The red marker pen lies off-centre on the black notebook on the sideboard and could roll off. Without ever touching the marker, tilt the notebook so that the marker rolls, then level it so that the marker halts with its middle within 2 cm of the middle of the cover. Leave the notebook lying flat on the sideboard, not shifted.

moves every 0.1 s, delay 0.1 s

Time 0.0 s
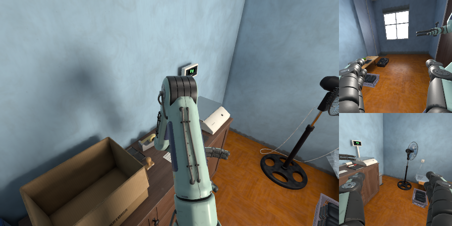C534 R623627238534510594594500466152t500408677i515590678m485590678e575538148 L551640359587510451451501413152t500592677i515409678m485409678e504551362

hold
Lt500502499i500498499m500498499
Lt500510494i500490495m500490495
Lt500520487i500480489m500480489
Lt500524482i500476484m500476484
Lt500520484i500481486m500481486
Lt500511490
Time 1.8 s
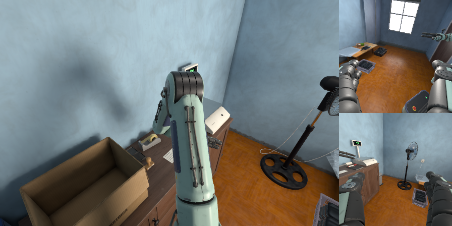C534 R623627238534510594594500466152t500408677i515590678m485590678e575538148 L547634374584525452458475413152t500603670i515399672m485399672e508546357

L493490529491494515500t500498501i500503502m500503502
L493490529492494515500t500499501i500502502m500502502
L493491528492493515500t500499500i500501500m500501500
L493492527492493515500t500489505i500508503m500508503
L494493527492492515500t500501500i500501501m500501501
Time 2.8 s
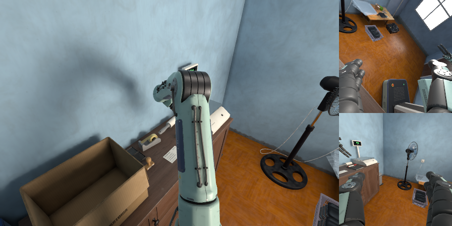C534 R623627238534510594594500466152t500408677i515590678m485590678e575538148 L539626405572557460507437423152t500594675i515407676m485407676e513546358

L494497524494489514500i500493497m500493497
L494497524494489514500
L494499524495489513500
L496500523495488513500
L495500523495488513500
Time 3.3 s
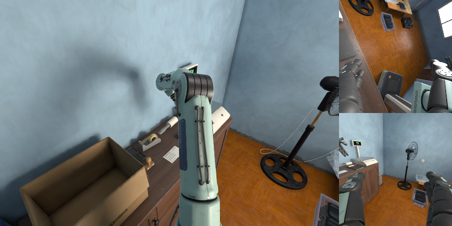C534 R623627238534510594594500466152t500408677i515590678m485590678e575538148 L536625418562570465538434435152t500598673i515404675m485404675e515549361

L495501522496488513500
L495502522497487513500
L496502521497487513500
L495503521497487513500
L495504521497486512500
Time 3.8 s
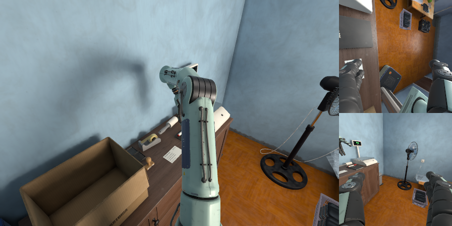C534 R623627238534510594594500466152t500408677i515590678m485590678e575538148 L533626430551581472567442453152t500598673i515403675m485403675e519554365

L496505520497486512500
L496505520498486512500
L496506519499486511500
L496507519499485511500
L496508519500485511500
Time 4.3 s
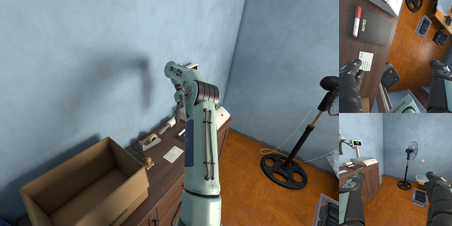C534 R623627238534510593594500466152t500408677i515590678m485590678e575538148 L530629441538590479587457477152t500598673i515403675m485403675e523560370

L497509518500485511500
L497509517500485511500
L496510517501485510500
L496510517502485510500
L496511517502484510500
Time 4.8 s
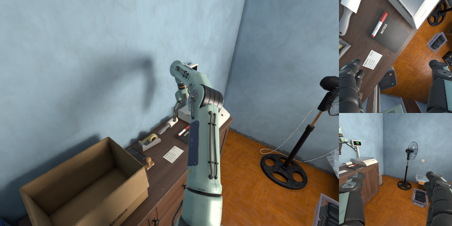C534 R623627238534510593594500466152t500408677i515590678m485590678e575538148 L528634451524596487597476503152t500598673i515403675m485403675e528566374

L497512517502484509500
L497514516503484509500
L497514515503484509500
L498514514504484509500
L497515514504484509500
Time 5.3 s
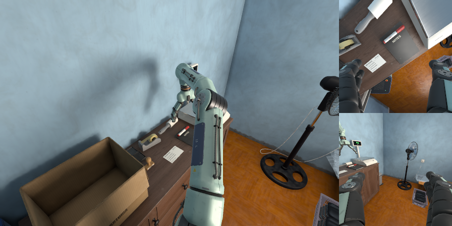C534 R623627238534510593594500466152t500408677i515590678m485590678e575538148 L525641460510599495594492532152t500598673i515403675m485403675e534572376

L498516514504484508500
L497517514505484508500
L498517513506484508500
L498518512506484508500
L498519512507484507500
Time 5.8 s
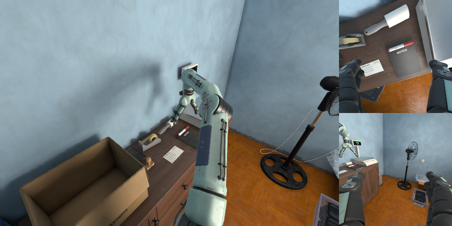C534 R623627238534510593594500466152t500408677i515590678m485590678e575538148 L523650468494600503581502559152t500598673i515403675m485403675e541578378

L498521512507484507500
L498521511508484507500
L498518510507486506500
L499515508506489504500
L499510505504493503500
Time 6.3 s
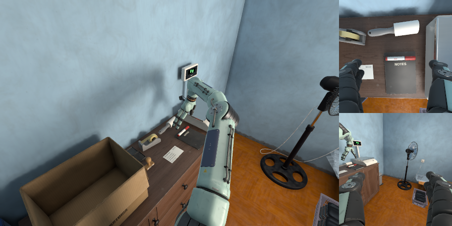C534 R623627238534510593594500466152t500408677i515590678m485590678e575538148 L522661474480597512559503580152t500598673i515403675m485403675e549586379

L500504502
hold
hold
L499501499
L498509496499500497500
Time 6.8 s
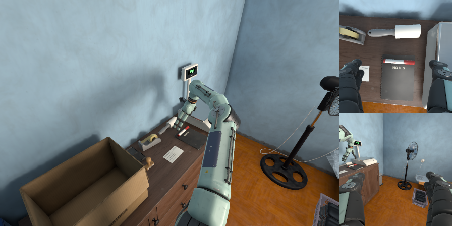C534 R623627238534510594594500466152t500408677i515590678m485590678e575538148 L522664476476596514554501584152t500598673i515403675m485403675e551589379

L497518495497500494500
L496533503496500494500
L497546511496500494500
L496548513496500495500
L495540509498500496500
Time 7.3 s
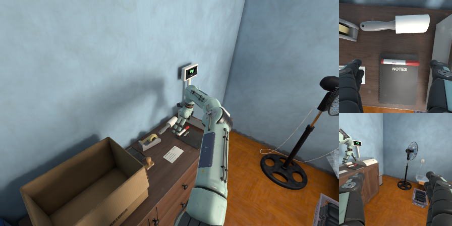C534 R623627238534510594594500466152t500408677i515590678m485590678e575538148 L520677477484598509554501584152t500598673i515403675m485403675e544597384

L497528504499500497500
L500518502
L500512501
L500509500
L500505500
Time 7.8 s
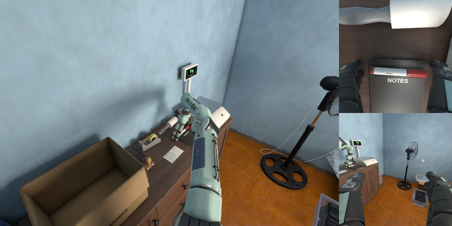C534 R623627238534510594594500466152t500408677i515590678m485590678e575538148 L519692479488599506554502584152t500598673i515403675m485403675e536610388

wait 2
Lm500501500
hold
L500504499
L500506499t500499501
L500506500m500502501
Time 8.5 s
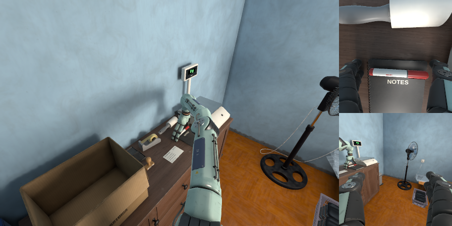C534 R623627238534510594594500466152t500408677i515590678m485590678e575538148 L519693479489599506554501584152t500599673i515403675m485403674e537610388

hold
hold
L500501499t500498501i500503501m500502501
L500496499t500495503i500505503m500504503
L500496499i500505503
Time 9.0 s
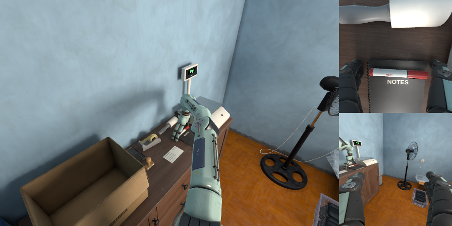C534 R623627238534510594594500466152t500408677i515590678m485590678e575538148 L519693479489599506554501584152t500598673i515404675m485403674e537610388

Lt500495503i500504503m500504503
Lt500496501i500506501m500507502
Li500506501m500508502
Lt500497501i500505500
Lt500497501i500504500m500504501
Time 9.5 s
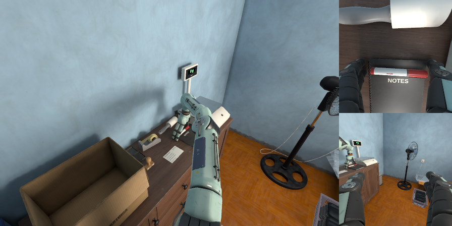C534 R623627238534510594594500466152t500408677i515590678m485590678e575538148 L519692479489599506554501584152t500592676i515413679m485410678e537609388

Lt500495500i500504499m500505500
Lt500499500i500504499m500505500
Lt500497502i500501501m500502501
Lt500490505i500506503m500507504
Lt500481506i500512504m500512505
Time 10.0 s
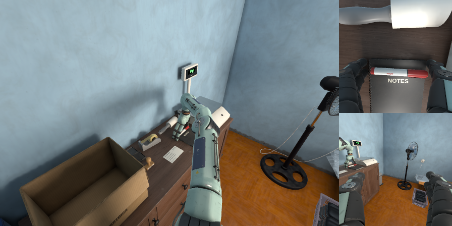C534 R623627238534510594594500466152t500408677i515590678m485590678e575538148 L519692479488599506554501584152t500591676i515416678m485413678e537609388

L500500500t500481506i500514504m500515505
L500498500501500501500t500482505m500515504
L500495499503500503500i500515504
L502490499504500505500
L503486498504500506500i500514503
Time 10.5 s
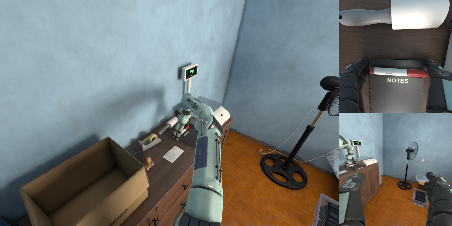C534 R623627238534510593594500466152t500408677i515590678m485590678e575538148 L519690479486599508554501584151t500588678i515417679m485414679e540607386

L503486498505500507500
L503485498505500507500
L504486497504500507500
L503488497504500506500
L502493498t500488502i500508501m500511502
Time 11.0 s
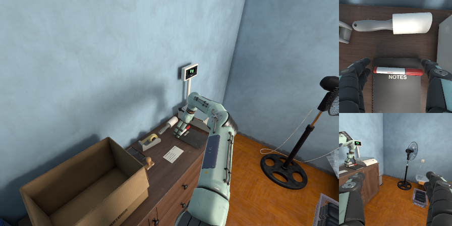C534 R623627238534510593594500466152t500408677i515590678m485590678e575538148 L521683478474595516554500584129t500576681i515427681m485423681e552599381

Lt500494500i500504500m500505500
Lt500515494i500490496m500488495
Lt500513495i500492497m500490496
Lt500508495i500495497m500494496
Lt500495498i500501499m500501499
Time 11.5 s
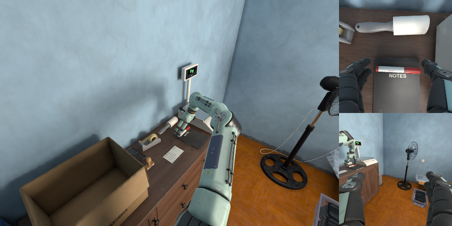C534 R623627238534510594594500466152t500408677i515590678m485590678e575538148 L521682478472595518554500584137t500581678i515424679m485421679e555597380

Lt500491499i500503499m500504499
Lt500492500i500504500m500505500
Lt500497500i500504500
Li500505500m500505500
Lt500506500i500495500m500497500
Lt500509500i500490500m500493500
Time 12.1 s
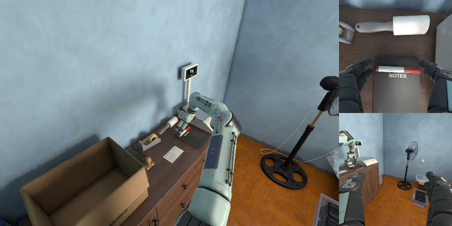C534 R623627238534510594594500466152t500408677i515590678m485590678e575538148 L521682478473595518554500584121t500573677i515431678m485428678e555597380

Lt500510500i500486500m500489500
Lt500512500i500488500m500488500
Lt500508501i500489500
Lt500510499i500489498m500489498
Lt500510497i500491497m500490497
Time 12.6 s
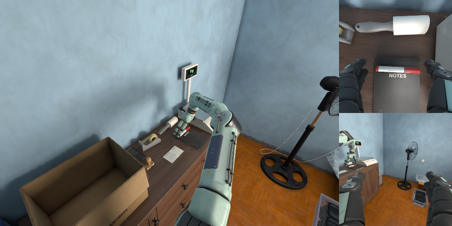C534 R623627238534510594594500466152t500408677i515590678m485590678e575538148 L521682478473595518554500584152t500589677i515411678m485412678e555597380

Lt500508496i500494497
Lm500496498
hold
hold
hold
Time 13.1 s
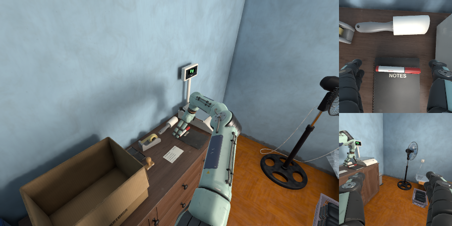C534 R623627238534510594594500466152t500408677i515590678m485590678e575538148 L521682478473595518554500584152t500598673i515404675m485404675e555597380

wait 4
L500506500497500496500
L500513500493500491500
L496519502491500488500
L495519503492500488500
L495516502494500490500
